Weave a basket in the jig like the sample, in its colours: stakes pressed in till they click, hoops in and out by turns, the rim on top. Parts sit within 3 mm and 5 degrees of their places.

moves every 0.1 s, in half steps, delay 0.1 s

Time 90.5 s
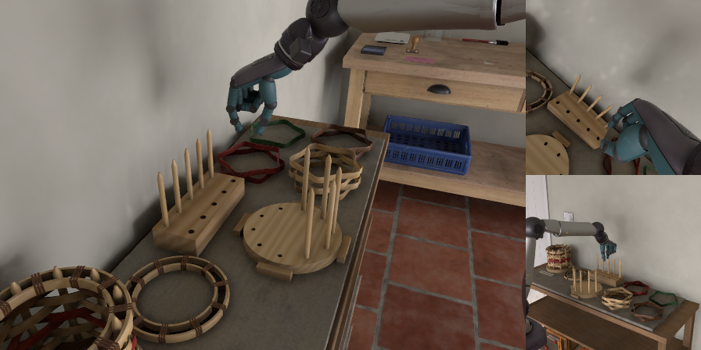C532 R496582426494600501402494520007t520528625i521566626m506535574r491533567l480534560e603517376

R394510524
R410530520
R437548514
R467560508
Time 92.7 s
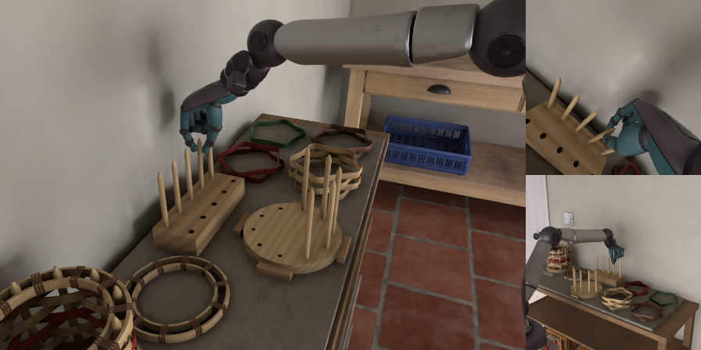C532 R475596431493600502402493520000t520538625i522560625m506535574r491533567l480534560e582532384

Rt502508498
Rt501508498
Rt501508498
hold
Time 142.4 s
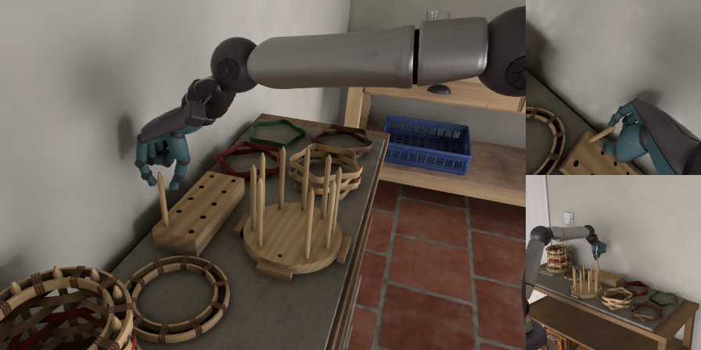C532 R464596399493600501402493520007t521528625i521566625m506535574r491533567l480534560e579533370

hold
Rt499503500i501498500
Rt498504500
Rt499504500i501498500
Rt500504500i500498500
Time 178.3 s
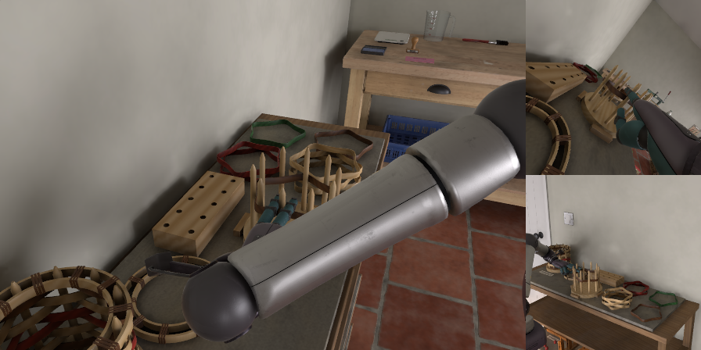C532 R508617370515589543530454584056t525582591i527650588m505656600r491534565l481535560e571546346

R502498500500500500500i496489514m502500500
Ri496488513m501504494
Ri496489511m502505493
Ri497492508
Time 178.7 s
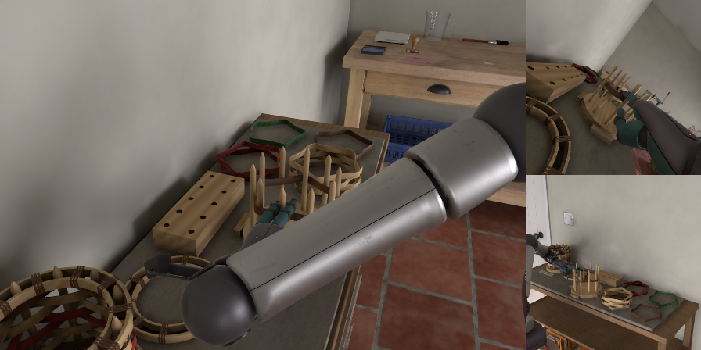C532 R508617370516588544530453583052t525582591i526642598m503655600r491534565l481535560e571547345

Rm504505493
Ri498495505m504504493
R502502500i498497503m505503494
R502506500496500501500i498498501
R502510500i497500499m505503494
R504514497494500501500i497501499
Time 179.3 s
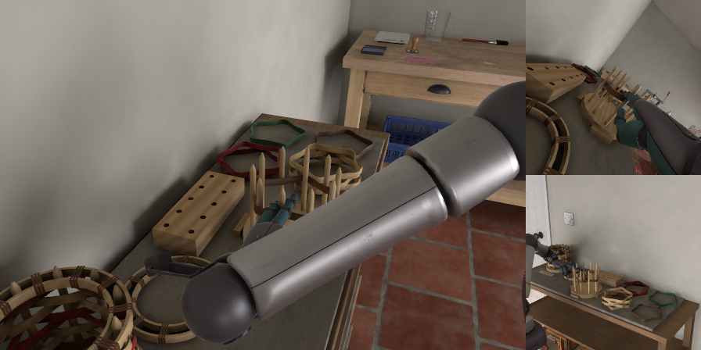C532 R508617370515589544530454583054t525582591i527643597m505660593r491534565l481535560e571547346

R504516497i496501500m505502497
R504516497i496498503m504500500
R504516499494500501500i495494508m503497504
R504518499i494490512m502492511
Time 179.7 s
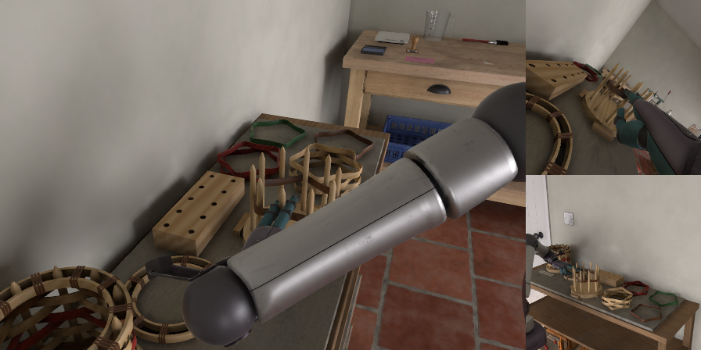C532 R508619370515589543531455584058t525582591i528648591m505662589r491534565l481535560e571547345

R502518500i494488514m501488516
R502516500494500501500i494489513m501487515
Ri494489512m501486514
Rm501486514
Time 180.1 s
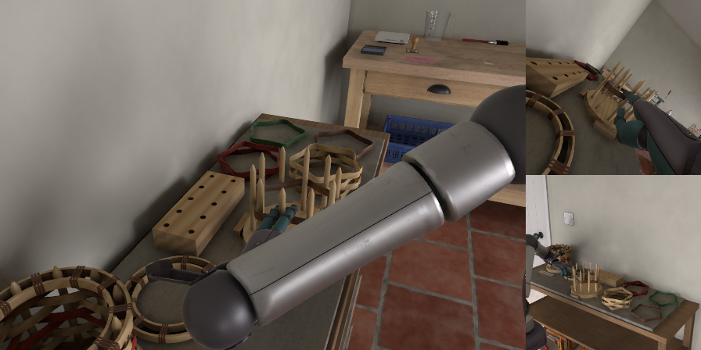C532 R508620370515589543530455584053t525582591i527645595m504655600r491534565l481535560e570548345

R504510497i495494506m502489511
Ri495496503m503493508
Ri496498501m504496505
Ri497500500m505498503
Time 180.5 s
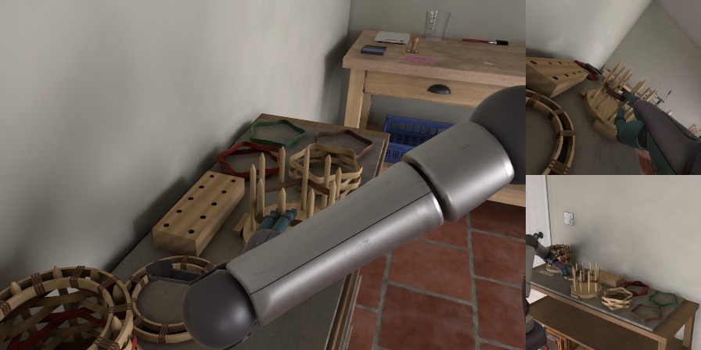C532 R508621370515589542530455584050t525582591i526642598m504652604r491534565l481535560e570548345

Ri497501499m505497503
Rm505497503
Ri497500501m505501498
Ri497499501m505505493
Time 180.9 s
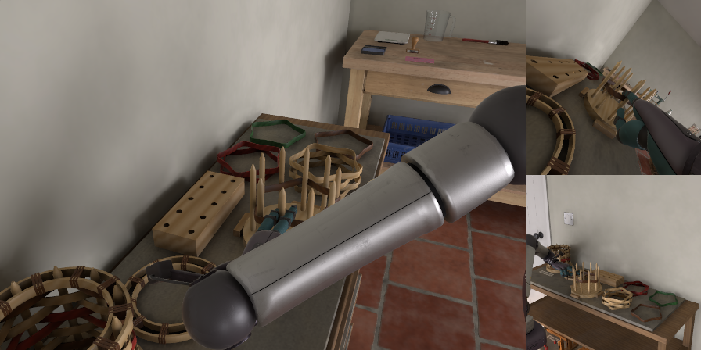C532 R508621369515589542530455584053t525582591i527644596m505656598r491534565l481535560e570548345

Ri496498502m504505492
Ri496496505m502502497
Ri495493508m501499502
Ri495491510m501497505
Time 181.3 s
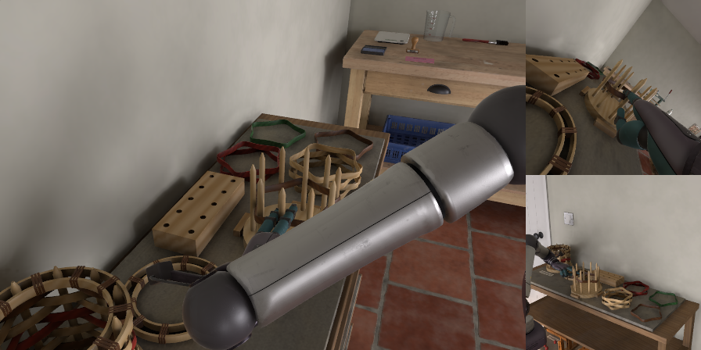C532 R508621369515590541531456584056t525582591i527646594m505659595r491534565l481535560e570548346

Ri495492509m501494508
Ri495491509m501493509
Rm502494508
Ri496493506
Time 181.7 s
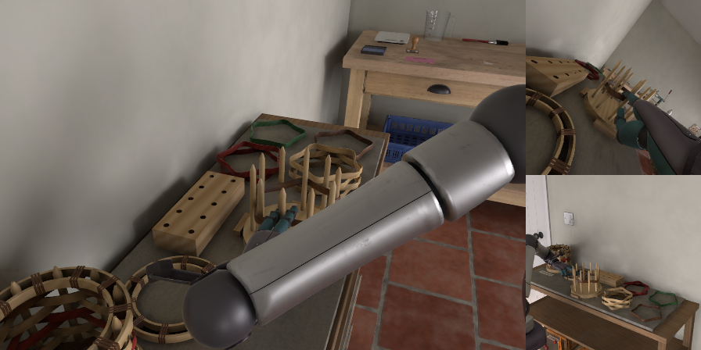C532 R508621370515590542530455584052t525582591i526643598m503655600r491534565l481535560e570548346

Ri496495505m503496504
Ri496496504m504497503
Ri497498503m505496504
Rm505493507
Ri497497504m505490510
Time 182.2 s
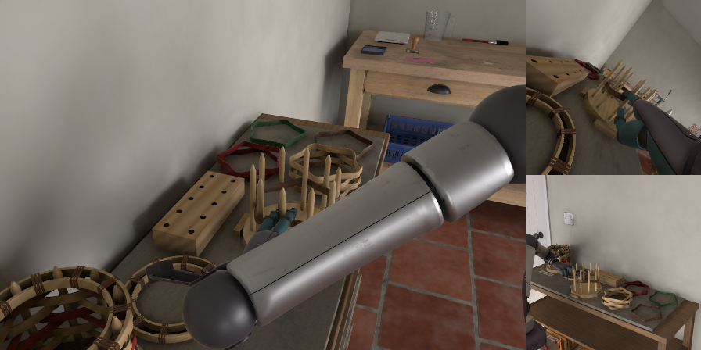C532 R508621370515590542531456584052t525582591i527644596m504654601r491534565l481535560e570548346

Rm504486513
Ri496496505m503485513
Rm503485513
R502500498i496499501m502485512
R501494496i496505493m502487511
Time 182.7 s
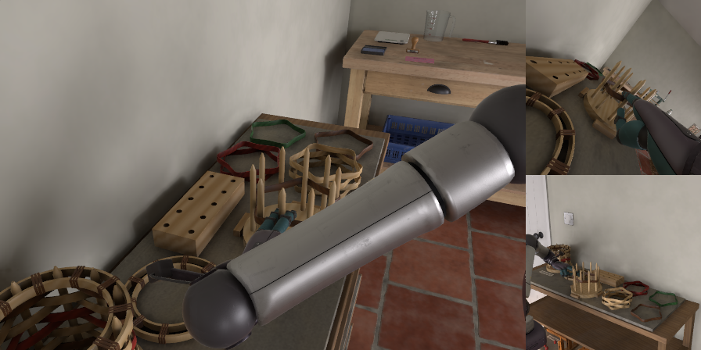C532 R508621370515589542531455584049t525582591i527643598m505649606r491534565l481535560e570548346

R501488490i496505493m501489510
R498484486i495505493m502493508
R498478484i496505493m502495506
R498476482m503497503
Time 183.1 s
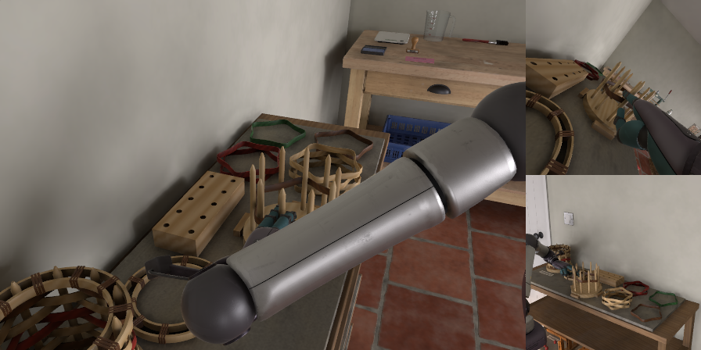C532 R508619369515590541531456585048t525582591i526645596m504646610r491534565l481535560e571547346

R497476478i498504493m504499500
R495478474i499504493m504505493
R490482469i501504494m504505493
R483488466i502504493m503506492
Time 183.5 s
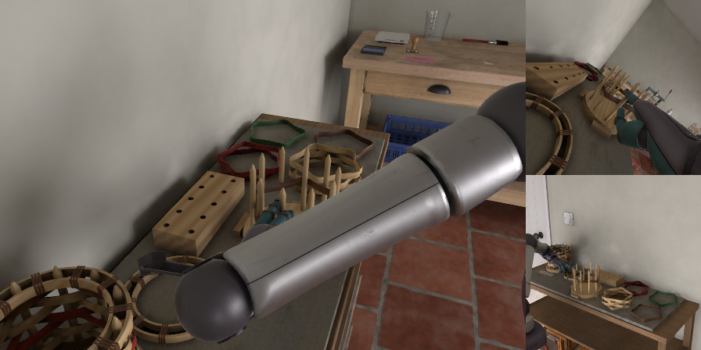C532 R506615366515590540531457585050t525582591i526649590m505645610r491534565l481535560e571547345

R478492473i502502497m502506494
R475498481i500494508m500504497
Ri499492512m498498504
hold
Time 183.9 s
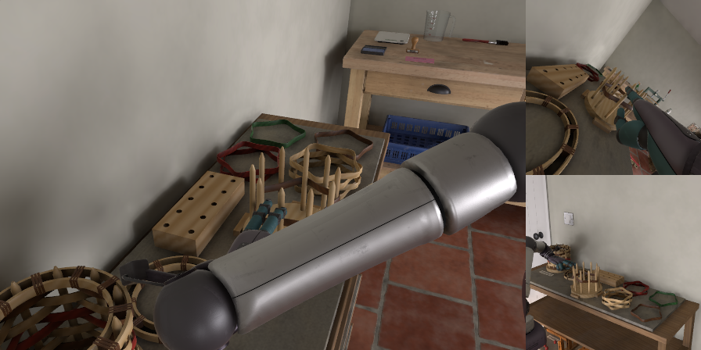C532 R503614360515590540531457585055t525582591i528650587m507653601r491534565l481535560e569551342

Rm498496505
Ri500498502
R502498502i500499501m500499501
hold
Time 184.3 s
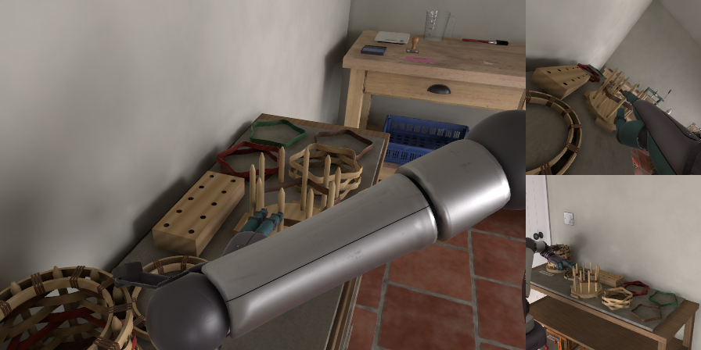C532 R502614360515590540531457585049t525582591i527643597m504649607r491534565l481535560e568553342

hold
hold
R500498502
hold
hold
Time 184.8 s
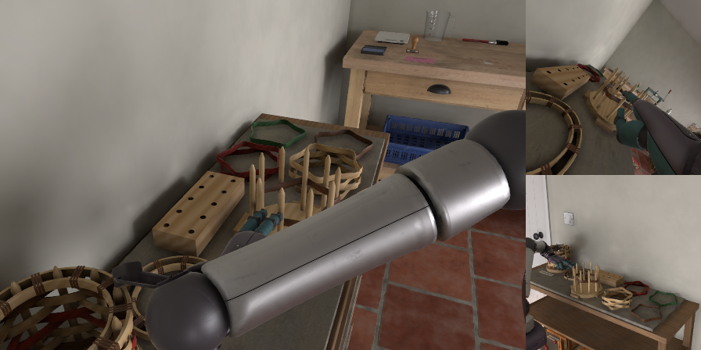C532 R501614360515590540531457585049t525582591i527643597m504648607r491534565l481535560e568553342

hold
hold
Rm500491508r499502510
Rm500485512
Rm499484512r499502510
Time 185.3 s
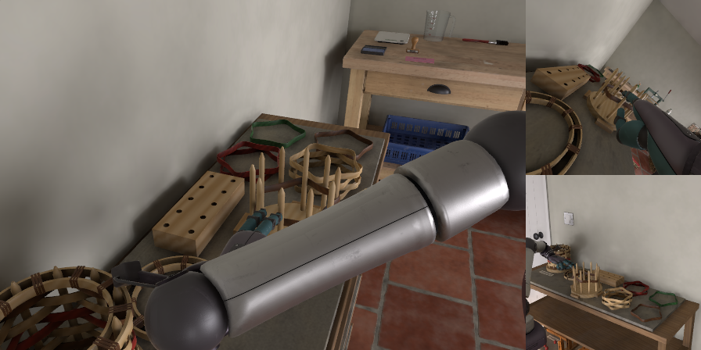C532 R501614360515590540531457585048t525582591i527643597m504646609r491534568l481535560e568553342

Rm499483510r499504510
Rm498482509r499504510
Rm498482508r499505510
Rm500482506r500506510
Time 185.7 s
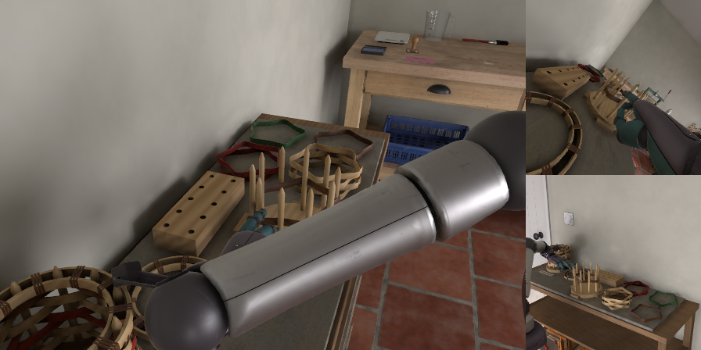C532 R501614360515590540531457585037t525582591i527643597m503624625r489538582l482535560e568553342

Rm501481505r500507510
Rm502481503r500508509
Rt504499500m501481502r499509509l501500500
Rm501481500r500510508
